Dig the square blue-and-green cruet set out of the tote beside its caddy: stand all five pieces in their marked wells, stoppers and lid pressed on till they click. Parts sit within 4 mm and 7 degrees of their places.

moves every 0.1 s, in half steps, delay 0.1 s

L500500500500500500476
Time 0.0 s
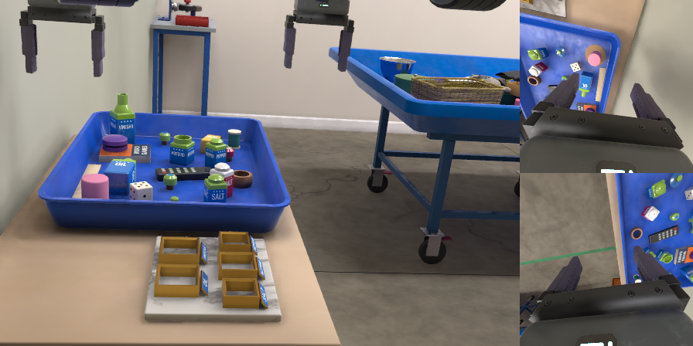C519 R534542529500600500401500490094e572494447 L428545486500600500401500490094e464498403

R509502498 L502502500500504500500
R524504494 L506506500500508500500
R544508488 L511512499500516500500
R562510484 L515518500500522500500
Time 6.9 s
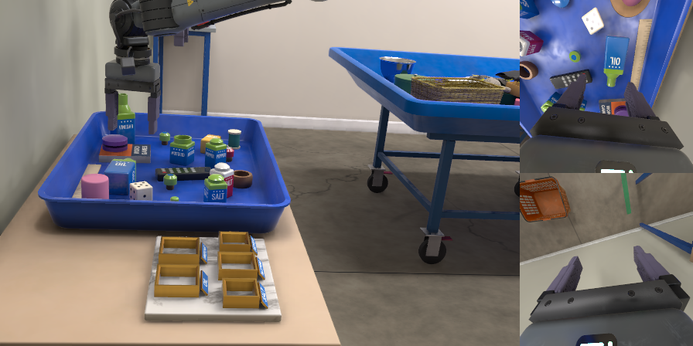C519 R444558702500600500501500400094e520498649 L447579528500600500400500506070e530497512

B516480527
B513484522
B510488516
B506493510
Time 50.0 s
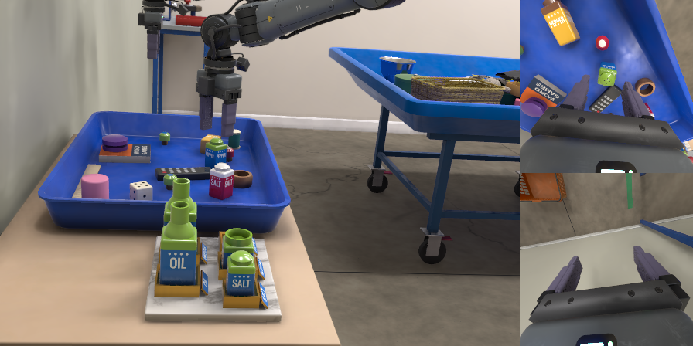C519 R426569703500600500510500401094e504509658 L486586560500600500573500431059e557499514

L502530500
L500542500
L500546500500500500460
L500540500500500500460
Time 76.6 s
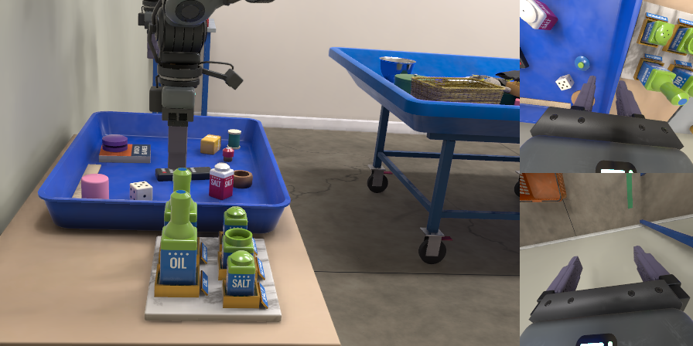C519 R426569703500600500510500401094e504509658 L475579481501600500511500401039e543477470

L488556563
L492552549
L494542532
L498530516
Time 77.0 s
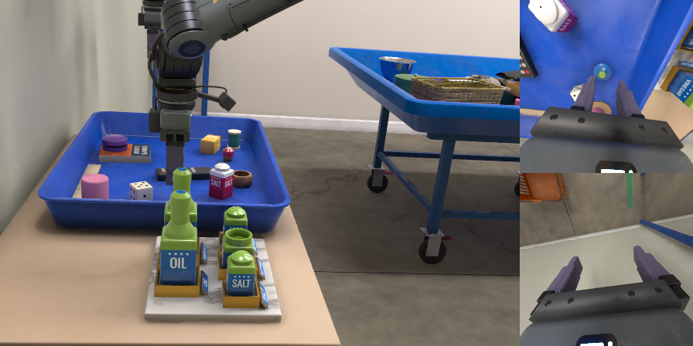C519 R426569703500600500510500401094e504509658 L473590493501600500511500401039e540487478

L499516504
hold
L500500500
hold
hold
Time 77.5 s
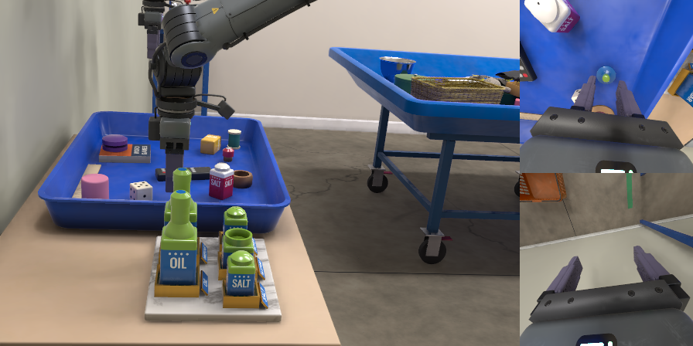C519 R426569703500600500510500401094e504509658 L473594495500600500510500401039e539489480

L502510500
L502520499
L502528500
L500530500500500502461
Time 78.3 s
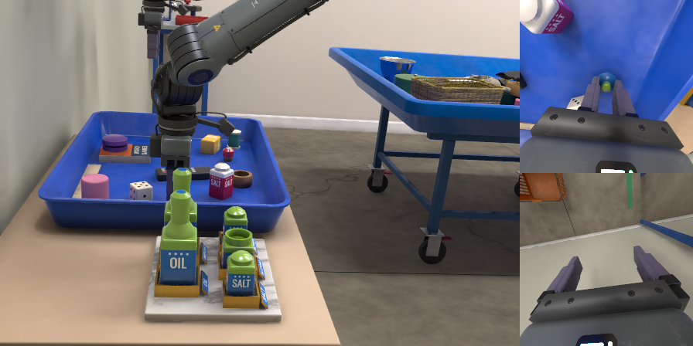C519 R426569703500600500510500401094e504509658 L473602495500600500510500401026e537491483

hold
hold
L500500500
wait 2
L500484500
L500466498
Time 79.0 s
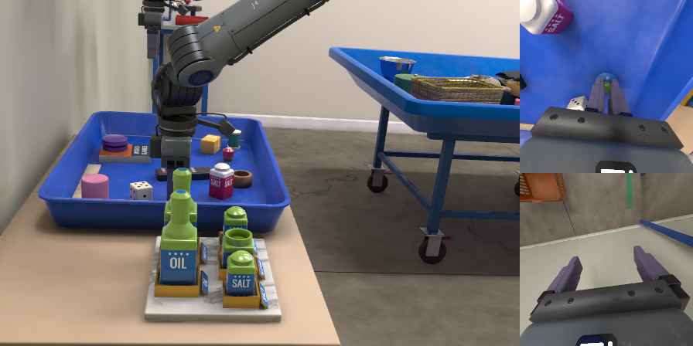C519 R426569703500600500510500401094e504509658 L473603495500600500510500401013e537491483

L504446491
L508432484
L519428464
L530430446
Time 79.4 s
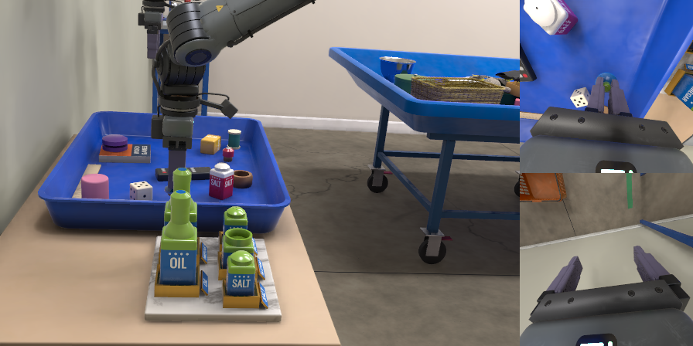C519 R426569703500600500510500401094e504509658 L474591493499600499510499401013e541487479

L540442430
L545456420
L546470417
L547480413
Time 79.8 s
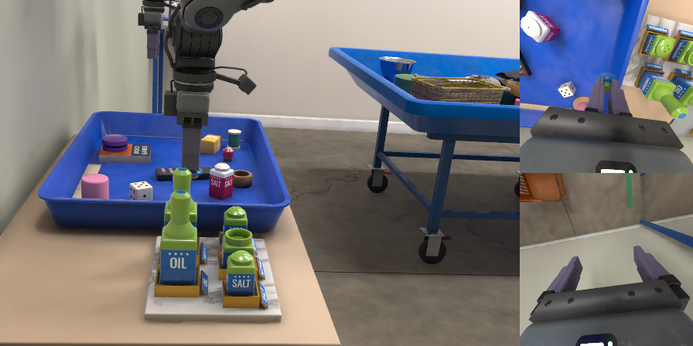C519 R426569703500600500510500401094e504509658 L482579479500600500510500401013e549474469

L549488411
L549492411
L549498411
L548504413
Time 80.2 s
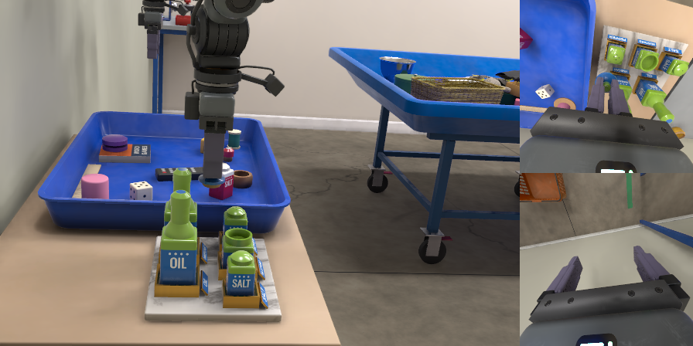C519 R426569703500600500510500401094e504509658 L493575459500600500510500401013e554462464

L544516424500500498500
L534526438
L519530464
L510530484
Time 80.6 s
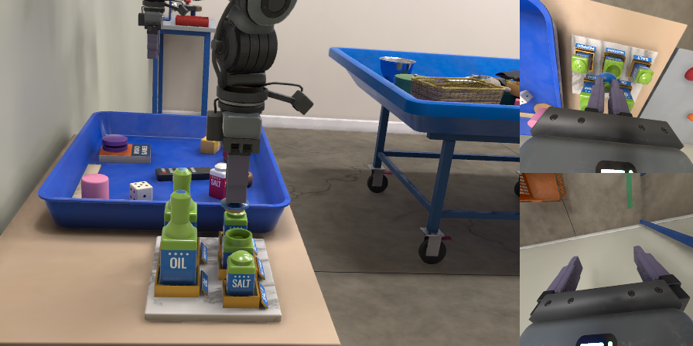C519 R426569703500600500510500401094e504509658 L502578443500600500510500401013e554459462

L503518495
hold
hold
hold
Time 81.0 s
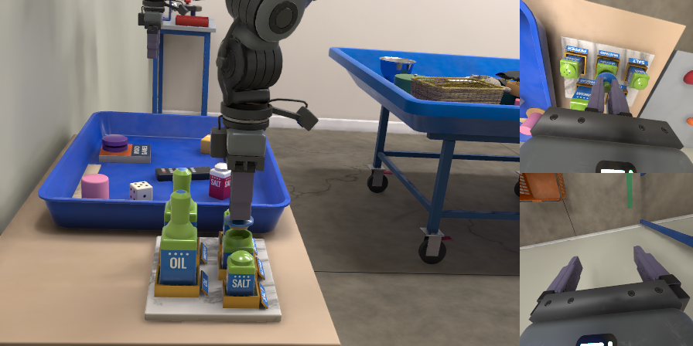C519 R426569703500600500510500401094e504509658 L504582440500600500510500401013e553462463

L501512502
L501524502
L501526504501500502500
L501522502
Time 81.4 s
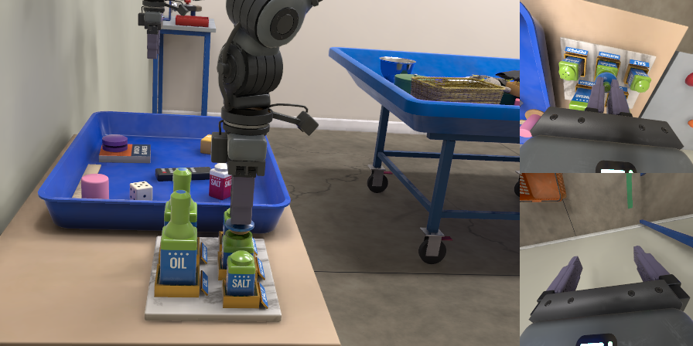C519 R426569703500600500510500401094e504509658 L504585441501600500510500401013e552464464

L501518502
L502518507
L506522510
L505528512
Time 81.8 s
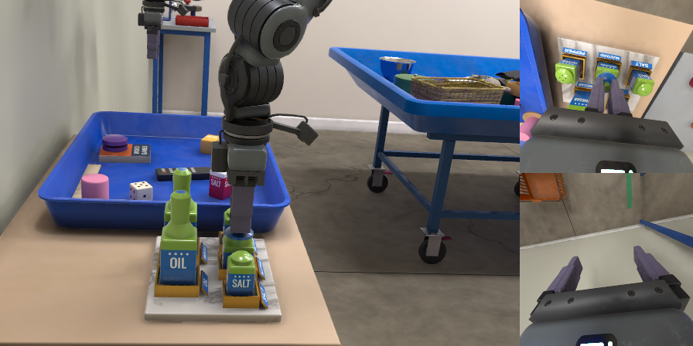C519 R426569702500600500510500401094e504509658 L504588441500600500510500401013e551466465

L507530512
L507530512500500500500
hold
hold
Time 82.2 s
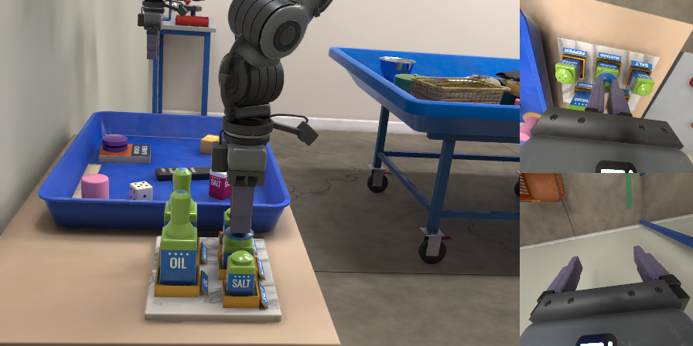C519 R426569702500600500510500401094e504509658 L504588441500600500510500400013e552466465

L504516507502500500514
L501504502
L500500502
hold
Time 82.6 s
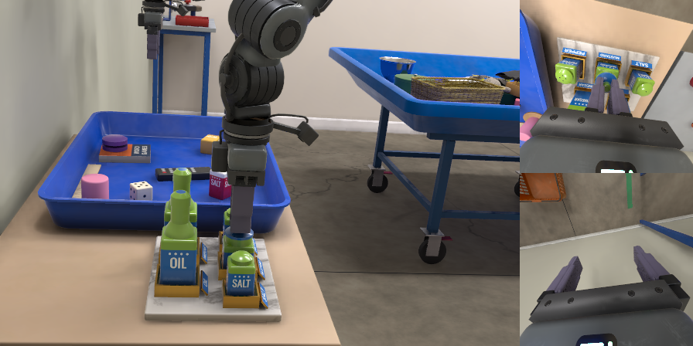C519 R426569703500600500510500401094e504509658 L504587441500600500510500400013e552465465

hold
L500500500
hold
hold
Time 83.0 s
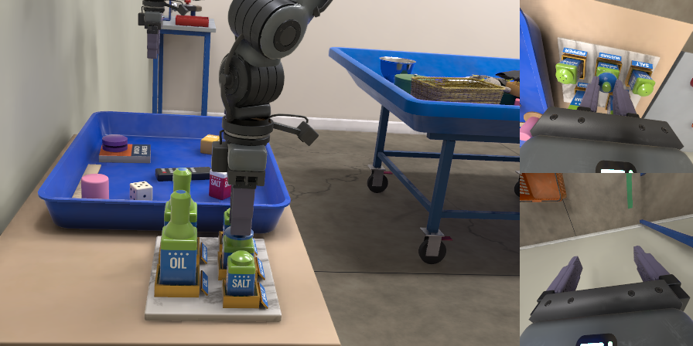C519 R426569703500600500510500401094e504509658 L504588441499600501510501400027e552465465

hold
L500484500
L500466500500500500540
L504444499500500498540
L508426500500500498540
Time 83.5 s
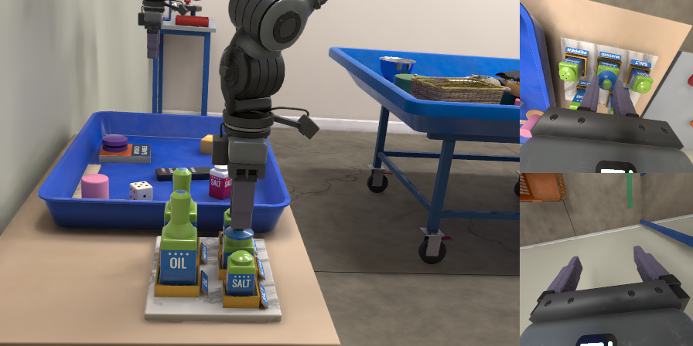C519 R426569703500600500510500401094e504509658 L504584441499600501510501400027e553463464

L518414502500500500540e548446499
L528410505500500500540e568472525
L536418505500500500540e572494541
L534428502500500500540e561506544
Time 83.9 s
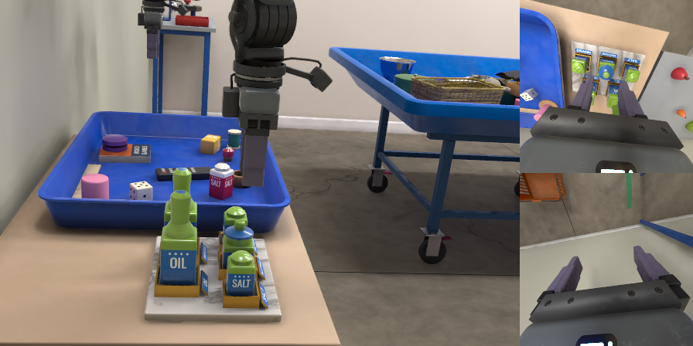C519 R426569703500600500510500401094e504509658 L508566442500600501510501400052e563453464

L527446500500500500528e544514540
L518466500e526518529
L510484500e513512516
Le503506505
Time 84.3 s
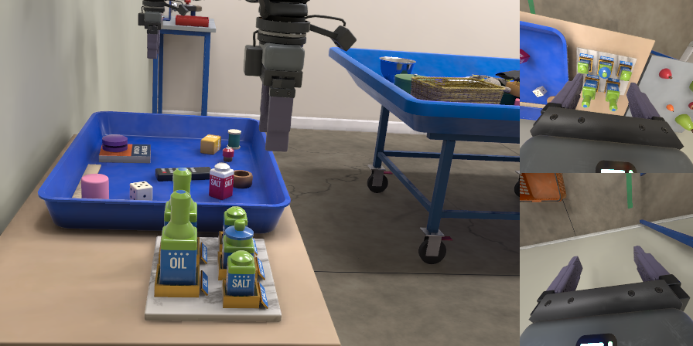C519 R426569703500600500510500401094e504509658 L513553442499600500510500400087e573455473

hold
hold
hold
hold
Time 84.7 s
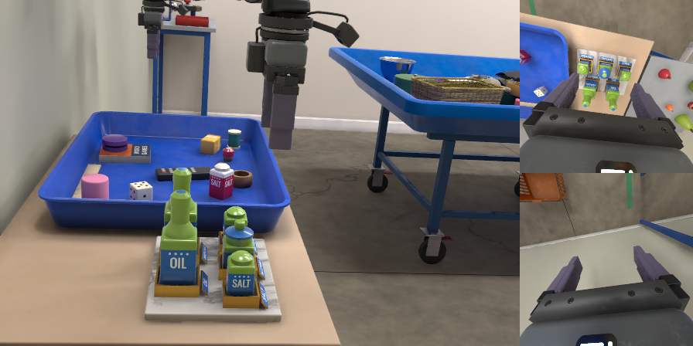C519 R426569703500600500510500401094e504509658 L514553442500600500510500400094e574455473

hold
hold
hold
hold
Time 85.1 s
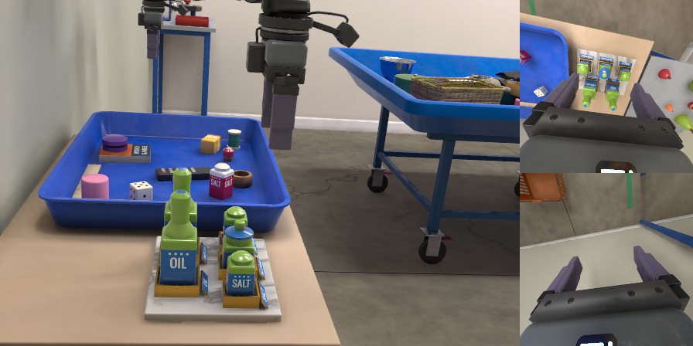C519 R426569703500600500510500401094e504509658 L514553442500600500510500400094e574455473

hold
hold
hold
hold
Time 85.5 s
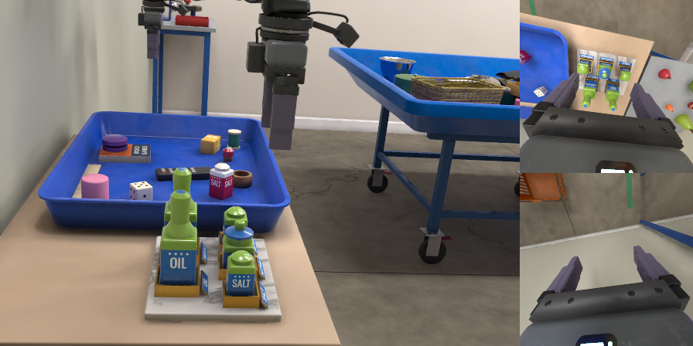C519 R426569703500600500510500401094e504509658 L514553442500600500510500400094e574455473

done
